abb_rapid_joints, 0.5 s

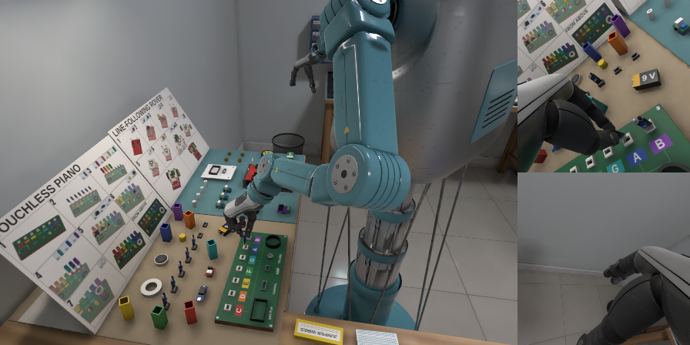R joints 64 36 -78 94 35 -68 64, 542 -165 255, 0 0 -100, 100 0 0, 96, tips 15 -12 123, 21 106 124, 4 106 125. L joints -46 29 4 119 -8 -58 74, 173 402 70, -7 -8 -99, -66 -74 11, 0, tips 15 -40 125, 17 -53 126, 7 -45 63. Torso joints 494. Base. Camera -376 774 668, 67 -52 -53, -62 -78 -2
T_ROB_R: MoveAbsJ [63.6,36.2,-77.6,94.3,34.8,-67.9,63.6], vmax, fine, tool0;
T_ROB_R: g_MoveTo 96.0;
T_ROB_R: Set_thumb [15.0,-12.0,123.1];
T_ROB_R: Set_index [21.2,105.6,124.3];
T_ROB_R: Set_middle [4.0,106.3,125.3];
T_ROB_L: MoveAbsJ [-45.8,29.5,3.7,119.1,-7.6,-57.9,73.8], vmax, fine, tool0;
T_ROB_L: g_MoveTo 0.0;
T_ROB_L: Set_thumb [15.0,-40.0,124.6];
T_ROB_L: Set_index [16.8,-53.4,125.5];
T_ROB_L: Set_middle [6.7,-44.7,63.2];
Set_torso [494.1];
Set_base [0.0,0.0,0.0];

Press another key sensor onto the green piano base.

T_ROB_R: MoveAbsJ [63.7,36.1,-77.6,94.3,34.9,-68.1,63.6], vmax, fine, tool0;
T_ROB_L: MoveAbsJ [-44.7,29.5,2.2,116.2,-8.8,-56.2,75.0], vmax, fine, tool0;
T_ROB_L: Set_thumb [16.7,-48.8,122.0];
T_ROB_L: Set_index [18.4,-45.3,122.5];
T_ROB_L: Set_middle [6.7,-44.8,63.2];
Set_base [0.0,-0.1,0.0];
